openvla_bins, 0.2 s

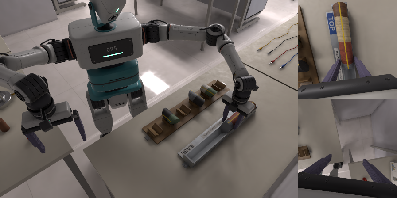R -296 151 719, 3 69 72, -94 27 -22, 128. L 399 117 1018, 4 69 72, 64 54 -55, 55. Base. Camera 874, -3 -69 -72

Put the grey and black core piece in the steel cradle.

128 128 128 128 128 128 255 128 125 124 128 128 128 123 128 128 128
